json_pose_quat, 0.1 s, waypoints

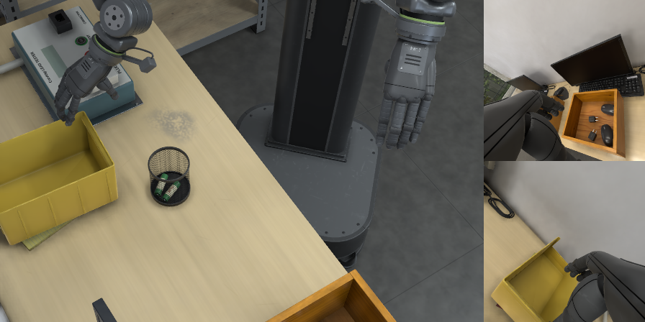R 468 -389 227, -4 -2 -100, 74 -67 -1, 81, tips 12 -10 103, 18 89 104, 3 90 105, -11 90 102, -24 88 86. L 578 117 511, 0 0 -100, -100 0 0, 81, tips 13 10 103, 18 -89 104, 3 -89 105, -11 -90 102, -24 -88 86. Camera 1283 31 1358, -56 -9 -82, -22 98 4
{"right": {"position": [0.468, -0.389, 0.227], "rotation": [0.003, 0.913, 0.408, -0.022], "gripper": 0.081, "thumb": [0.012, -0.010, 0.103], "index": [0.018, 0.089, 0.104], "middle": [0.003, 0.090, 0.105], "ring": [-0.011, 0.090, 0.102], "little": [-0.024, 0.088, 0.086]}, "left": {"position": [0.578, 0.117, 0.511], "rotation": [0.000, -0.707, 0.707, 0.001], "gripper": 0.081, "thumb": [0.013, 0.010, 0.103], "index": [0.018, -0.089, 0.104], "middle": [0.003, -0.089, 0.105], "ring": [-0.011, -0.090, 0.102], "little": [-0.024, -0.088, 0.086]}}

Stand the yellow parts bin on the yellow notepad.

{"done": true}
